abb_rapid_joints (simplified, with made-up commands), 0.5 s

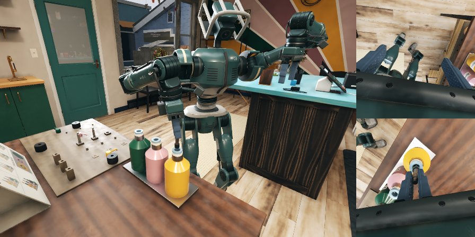R joints 73 57 -56 85 87 -104 121, 500 -351 1048, 1 15 -99, 100 -9 0, 11. L joints 128 38 -101 103 -58 96 -88, 401 142 1194, 0 0 -100, 47 -88 0, 110. Torso joints 434. Base. Camera 984 -482 1307, -89 25 -38, 26 97 2
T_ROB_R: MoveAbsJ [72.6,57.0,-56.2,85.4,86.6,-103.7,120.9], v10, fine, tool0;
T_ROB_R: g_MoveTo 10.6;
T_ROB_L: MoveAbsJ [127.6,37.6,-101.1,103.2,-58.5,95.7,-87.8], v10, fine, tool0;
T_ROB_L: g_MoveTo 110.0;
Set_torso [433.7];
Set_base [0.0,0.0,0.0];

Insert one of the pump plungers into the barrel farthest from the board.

T_ROB_R: MoveAbsJ [72.1,57.2,-56.0,85.4,86.8,-103.2,120.7], v10, fine, tool0;
T_ROB_R: g_MoveTo 0.0;
